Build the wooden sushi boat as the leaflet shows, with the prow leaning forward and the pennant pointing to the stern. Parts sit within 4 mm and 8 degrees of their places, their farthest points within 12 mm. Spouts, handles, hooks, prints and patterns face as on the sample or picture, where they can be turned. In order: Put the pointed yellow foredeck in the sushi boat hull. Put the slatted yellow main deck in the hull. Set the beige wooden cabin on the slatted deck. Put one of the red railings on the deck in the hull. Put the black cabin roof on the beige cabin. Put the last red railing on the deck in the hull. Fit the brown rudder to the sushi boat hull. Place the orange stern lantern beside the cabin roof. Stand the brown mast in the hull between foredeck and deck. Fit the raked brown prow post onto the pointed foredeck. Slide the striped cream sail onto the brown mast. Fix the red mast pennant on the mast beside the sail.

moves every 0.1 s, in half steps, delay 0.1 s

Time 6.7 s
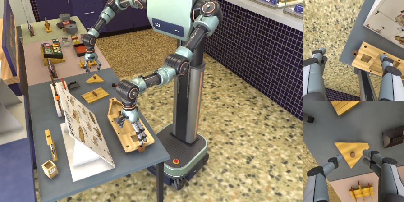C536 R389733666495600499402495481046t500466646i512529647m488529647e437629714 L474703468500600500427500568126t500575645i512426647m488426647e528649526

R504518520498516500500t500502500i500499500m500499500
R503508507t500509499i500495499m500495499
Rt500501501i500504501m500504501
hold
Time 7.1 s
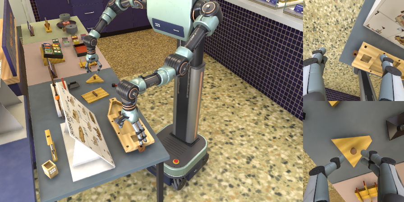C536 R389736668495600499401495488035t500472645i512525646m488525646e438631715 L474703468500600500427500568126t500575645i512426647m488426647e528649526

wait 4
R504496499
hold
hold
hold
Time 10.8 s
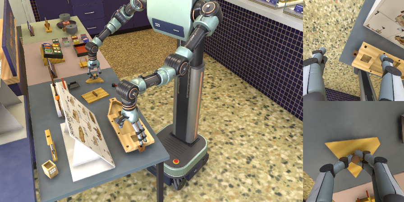C536 R389747668494600500401494489001t500491644i512511646m488508645e447649710 L474703468500600500427500568126t500575645i512426647m488426647e528649526

Rm500485493
R502492500
R500482498
R497470496
R497460494
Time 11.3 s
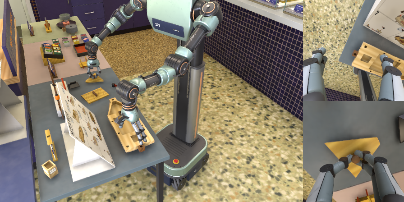C536 R389744668494600500401494489001t500491644i512511646m488508645e446646711 L474703468500600500427500568126t500575645i512426647m488426647e528649526

R497454493
R497450493
R497452493
R497452494
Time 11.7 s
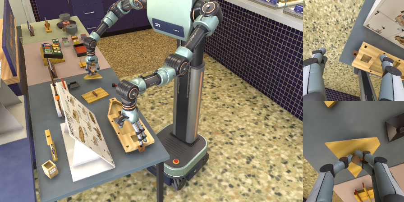C536 R388735666494600500401494489001t500491644i512511646m488508645e440635714 L474703468500600500427500568126t500575645i512426647m488426647e528649526

R499458494500506500500
R501468496500518500500
R504480497500530500500
R504488499500534500500
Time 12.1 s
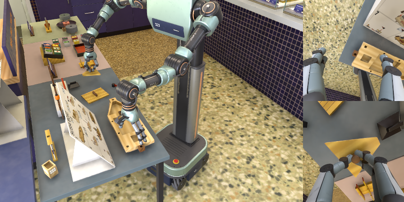C536 R387729665494600501400494500001t500491644i512511646m488508645e434625713 L473703468500600500427500568126t500575645i512426647m488426647e528649526

R506492499500536500500
R507496497500536500500
R509498494500540500500
R511500492498542500500
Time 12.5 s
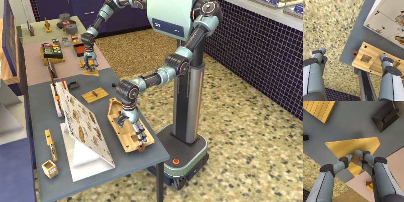C536 R388729664495600502404494527001t500491644i512511646m488508645e435627713 L474703468500600500427500568126t500575645i512426647m488426647e528649526

R515502491498546502500
R518508487500554502500
R523514481500560500500
R525520479500560500500
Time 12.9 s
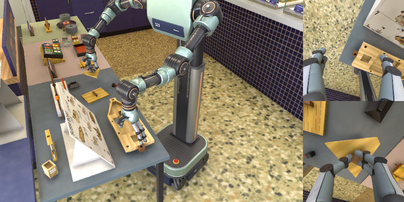C536 R391731661496600504421494560001t500491644i512511646m488508645e439635713 L474703468500600500427500568126t500575645i512426647m488426647e528649526

R523518483500552502500
R518514487500536502500
R509506492500518500500
R506502497
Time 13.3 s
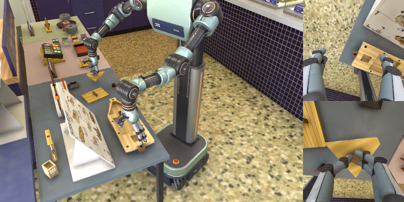C536 R394735658496600505440494580001t500491644i512511646m488508645e444644711 L474703468500600500427500568126t500575645i512426647m488426647e528649526

hold
hold
hold
R502492502 L504494501
R502482502e500486498 L504484501e500482498
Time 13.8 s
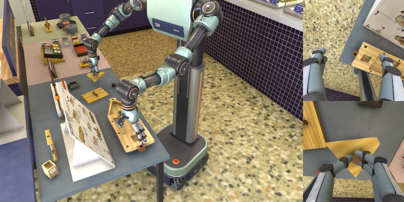C536 R394735658497600505440494580001t500491644i512511646m488508645e444644711 L474703468500600500427500568126t500575645i512426647m488426647e528649526

R504466499e502472498 L504468499e498464498
R504450499e500456500 L502452500e498452498
R504442501e494446501 L504444501e498452498
R502446502e496450501 L504446501e498452498
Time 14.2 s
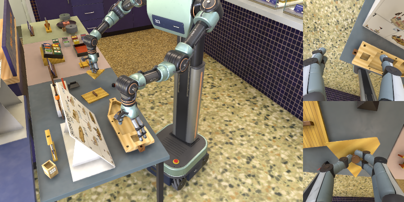C536 R394726658497600505440494580001t500491644i512511646m488508645e443635712 L473694468500600500427500568126t500575645i512426647m488426647e528641526

R502452500e500460498 L504454501e498454498
R502456500e502464498 L502458502e498454498
R502456500e502464498 L502458502e498454498
R504456501e502462498 L504456499e498454498
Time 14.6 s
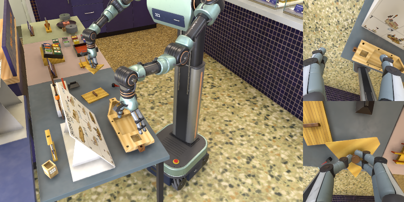C536 R394717658497600505440494580001t500491644i512511646m488508645e443626712 L473685468500600500427500568126t500575645i512426647m488426647e528633526

R504458501e504464497 L504458499e500454498
R504466501e509476494 L504466501e500456498
R502482500e511494492 Le500470500
hold
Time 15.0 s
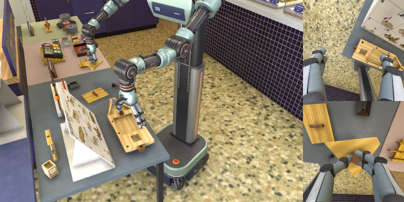C536 R394710658497600505440494580001t500491644i512511646m488508645e444620711 L474679468500600500427500568126t500575645i512426647m488426647e528625526

hold
hold
Rt500519490i500480490m500486493
R504496501
